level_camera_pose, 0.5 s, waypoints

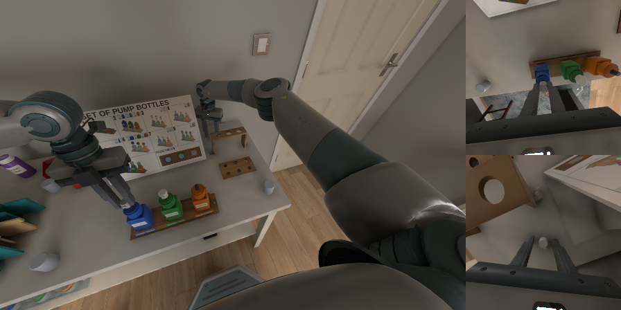R -113 565 661, 0 100 0, -97 0 23, 49. L -300 411 196, 5 99 -13, 95 0 31, 23. Base. Camera 1384, 1 74 67, 100 -1 0
R472641415500600500403500523049 L425603299505599487595500531023 B500500500

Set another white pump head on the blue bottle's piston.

L425604299505599487595500531038
